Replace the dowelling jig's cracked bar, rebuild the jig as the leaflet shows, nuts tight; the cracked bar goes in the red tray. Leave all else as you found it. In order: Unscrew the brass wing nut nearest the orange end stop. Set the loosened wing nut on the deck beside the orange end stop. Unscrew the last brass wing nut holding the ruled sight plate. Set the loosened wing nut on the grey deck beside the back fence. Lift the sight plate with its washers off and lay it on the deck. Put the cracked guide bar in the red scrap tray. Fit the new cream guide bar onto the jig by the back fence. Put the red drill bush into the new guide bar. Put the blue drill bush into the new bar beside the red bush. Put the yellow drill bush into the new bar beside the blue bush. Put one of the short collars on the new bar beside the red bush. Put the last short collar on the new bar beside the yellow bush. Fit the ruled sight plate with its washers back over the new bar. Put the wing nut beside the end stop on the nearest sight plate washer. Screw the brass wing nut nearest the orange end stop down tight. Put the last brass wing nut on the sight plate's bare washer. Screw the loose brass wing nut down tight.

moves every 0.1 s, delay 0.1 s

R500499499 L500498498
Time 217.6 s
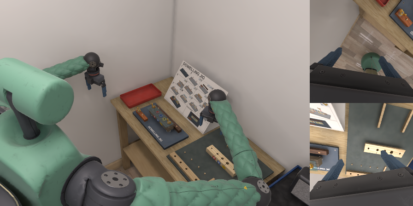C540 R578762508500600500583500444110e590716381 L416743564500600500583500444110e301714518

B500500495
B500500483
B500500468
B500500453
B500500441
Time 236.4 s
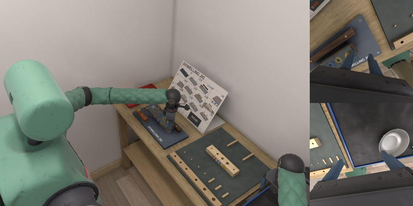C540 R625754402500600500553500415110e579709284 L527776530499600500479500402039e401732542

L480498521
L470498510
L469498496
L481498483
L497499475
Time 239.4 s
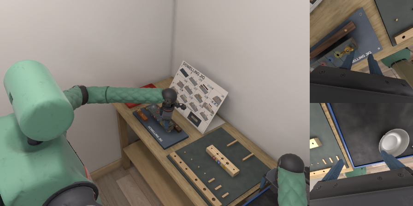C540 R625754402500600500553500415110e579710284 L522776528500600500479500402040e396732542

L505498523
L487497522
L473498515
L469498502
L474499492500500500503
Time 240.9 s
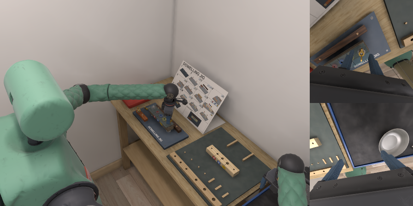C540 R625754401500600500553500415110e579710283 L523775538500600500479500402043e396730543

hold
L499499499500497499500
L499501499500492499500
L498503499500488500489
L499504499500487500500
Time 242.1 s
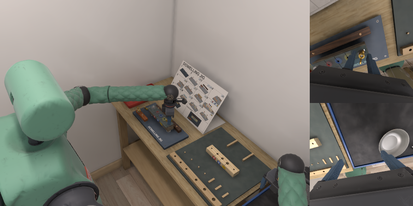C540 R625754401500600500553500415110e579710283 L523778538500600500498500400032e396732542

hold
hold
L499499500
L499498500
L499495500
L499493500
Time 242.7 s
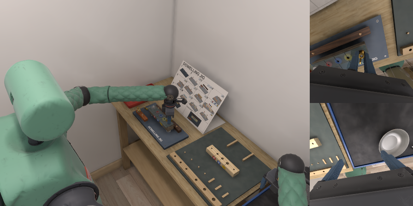C540 R625754401500600500553500415110e579710283 L523778538500600500498500400016e396732542

L499493500
hold
L499497499
hold
hold
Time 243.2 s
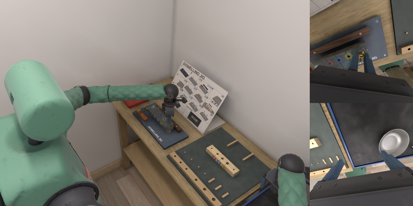C540 R625754401500600500553500415110e579710283 L523776538500600500498500400016e396732542

L503492492
L508488484
L515494471
L519506463e530512490
L515520471
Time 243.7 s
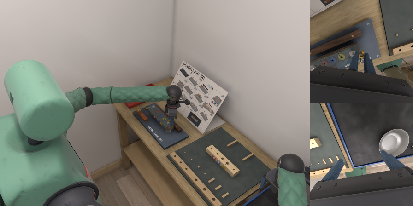C540 R625754401500600500553500415110e579710283 L527774530500600500498500400016e401733541

L508529485
L501536494
L498537499
L498532500
L499523500
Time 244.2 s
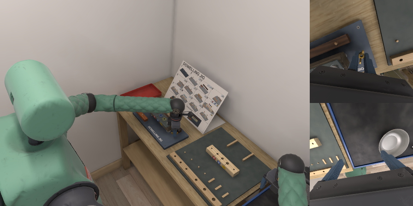C540 R625754401500600500553500415110e579709283 L531791524500600500498500400016e405740537

L500511499
L500503500501500500516
L499500500
hold
hold
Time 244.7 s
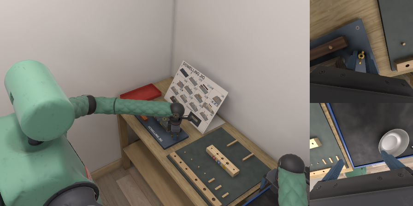C540 R625754401500600500553500415110e579709283 L531796523500600500498500400032e405742535

L499498500
hold
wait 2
L499484500
L499469500
L499458500
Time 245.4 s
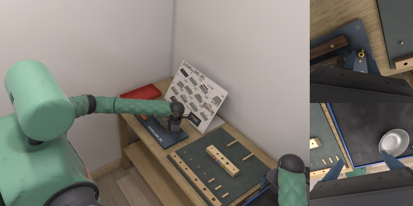C540 R625754401500600500553500415110e579709283 L531790524500600501498501400032e405740536

L498457501499501500507
L492459510499508500500
L485466520500518500512
L477478531500527500500
L473489538500533500512
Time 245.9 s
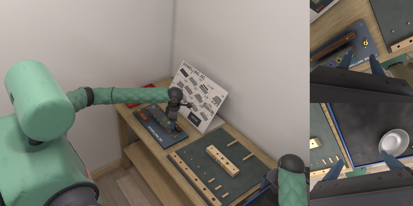C540 R625754401500600500553500415110e579709283 L527772529500600500480500402050e402733541

L471495541500536500500
L471498540500536500510
L472505538500535500500
L476513534500531500500
L483521523500521500500
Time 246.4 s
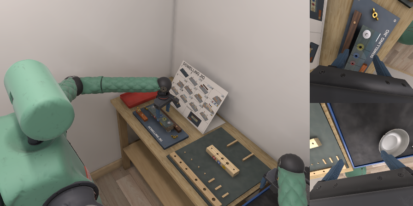C540 R625754401500600500553500415110e579709283 L511774553500600500421500438072e384719549

L493523508500509500500
L498515501
L500504499501500500482
L499499499501500500500
hold
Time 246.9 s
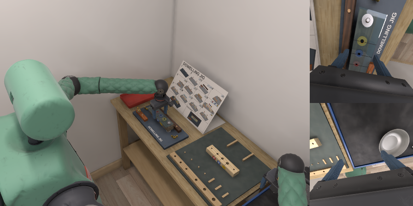C540 R625754402500600500553500415110e579709284 L509781555500600500417500445070e382720548

hold
hold
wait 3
L500497499
hold
hold
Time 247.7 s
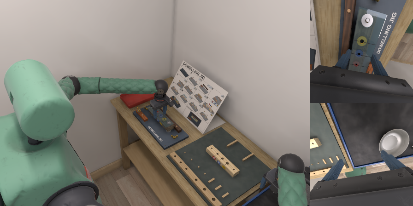C540 R625754402500600500553500415110e579709284 L509781555500600500417500445059e382720548

hold
L500490498
L500481498
L499477498
L499479496
L497484491
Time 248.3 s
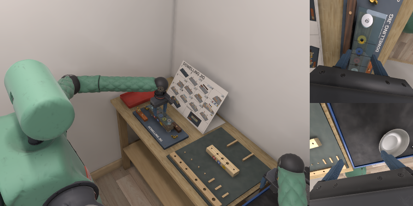C540 R625754402500600500553500415110e579709283 L509775555500600500417500445059e382718549

L496489485
L495494481
L494497481e502501500
L494499481
L495498482
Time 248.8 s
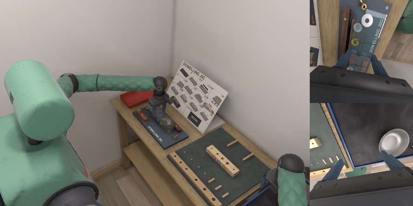C540 R625754401500600500553500415110e579710283 L508771547500600500417500445059e380716549

L495498482
L494498482
L494499481
L495500479
L495506480
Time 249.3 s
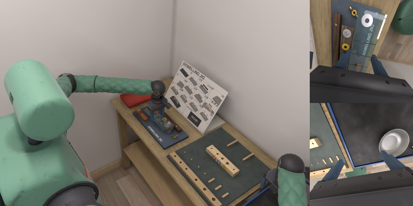C540 R625754401500600500553500415110e579710284 L505771537500600500417500445059e378717549

L495514482
L496521488
L498524494
L499525498
L499526499
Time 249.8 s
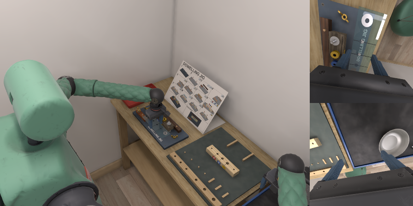C540 R625754401500600500553500415110e579710284 L503781531500600500417500445059e377722547

L499525500
L499525499
L499521499
L500515499
L500508499
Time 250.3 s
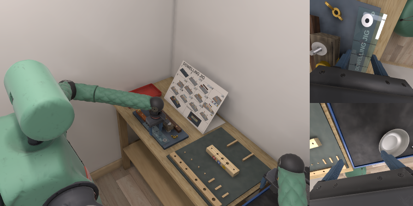C540 R625754401500600500553500415110e579710284 L503794531500600500417500445059e378725545

L499503499500500500511
hold
hold
hold
hold
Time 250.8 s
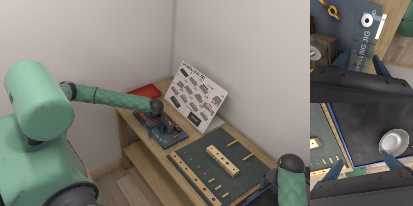C540 R625754401500600500553500415110e579710284 L503796531500600500417500445070e378726544

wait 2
L499485500
L499471500
L500461499
L500459499500500500497
L502460506
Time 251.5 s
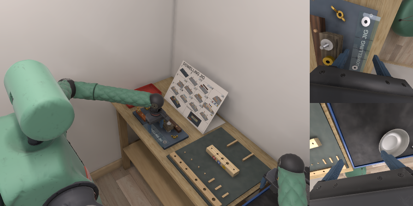C540 R625754401500600500553500415110e579710284 L503782531500600500417500445070e377722547

L504465515
L510478532500500500496
L514492546500500500491
L516505549
L513516541
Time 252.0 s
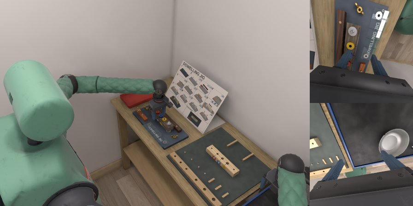C540 R625754402500600500553500415110e579710284 L509774549500600500417499445058e382718549

L508525526
L502529510
L499528501
L499522499
L500513498e509505498
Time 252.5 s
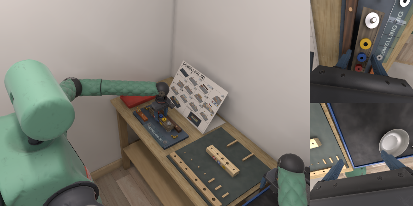C540 R625754401500600500553500415110e579709283 L511788556500600500417500445058e385723547

L500505498500500500475
hold
hold
hold
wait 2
L499488499
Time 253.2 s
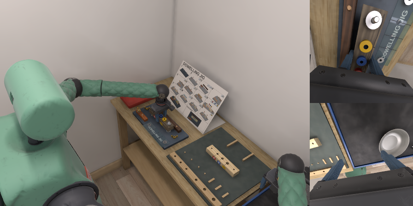C540 R625754402500600500553500415110e579709283 L511790556500600500417500445044e385722547

L499478499
L500471500
L500468499
L500467499
L499469499
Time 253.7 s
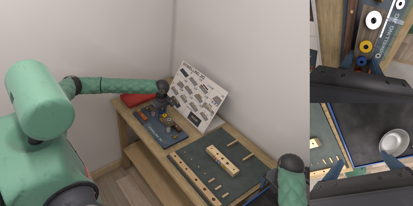C540 R625754402500600500553500415110e579709283 L511780556500600500417500445044e384719549

L498470501500499500500
L497471503500497500500
L493476511500491500500
L488482520500485500500
L483490529500479500500
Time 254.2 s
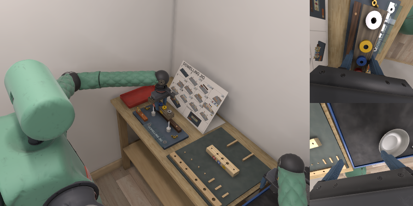C540 R625754402500600500553500415110e579709283 L509765560500600500422500437044e382713551

L480497533500476500500
L480501533500476500500
L482501532501477500500
L482502530501477500500
L482502529501477500500
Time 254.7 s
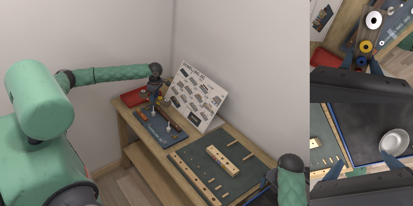C540 R625754402500600500553500415110e579709283 L500765577500600500455500410044e374711551

L482501530500477500500
L482501531500477500500
L482502530501477500500
L482502530501477500500
L482502529500478500500e504499501
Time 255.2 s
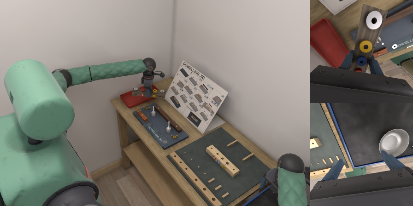C540 R625754402500600500553500415110e579709283 L490768594500600500498500400044e370710550

L482501530500477500500e505500501
L481502533501475500500
L480506533501475500500
L481511531500477500500
L485517525500481500500
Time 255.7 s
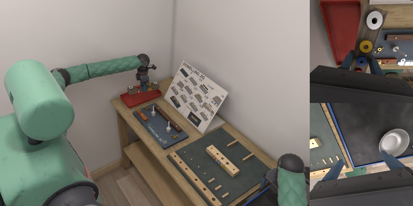C540 R625754402500600500553500415110e579710283 L480772612500600500541500409044e369710550

L491524515501488500500
L496527505501495500500
L499526499
L500518498
L499509498
